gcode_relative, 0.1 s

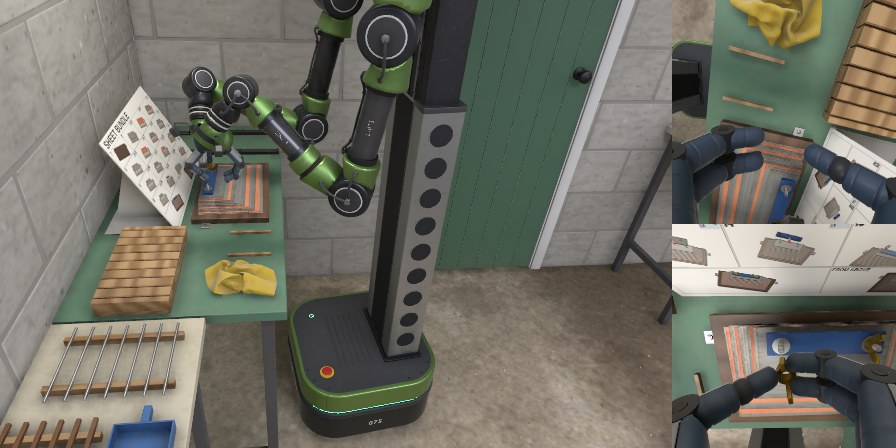R 475 -116 914, 1 0 -100, -5 -100 0, 7, tips 0 -13 128, 12 11 130, -12 11 131. L 444 77 979, 1 0 -100, 100 3 1, 33, tips 0 25 129, 12 -24 131, -12 -24 130. Base. Camera 437 1182 1583, -22 -80 -56, -97 23 5

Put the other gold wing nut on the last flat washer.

T1 G91 G1 X0.0 Y-0.2 Z-0.8 A0.1 B0.1 C0.3 S0.0
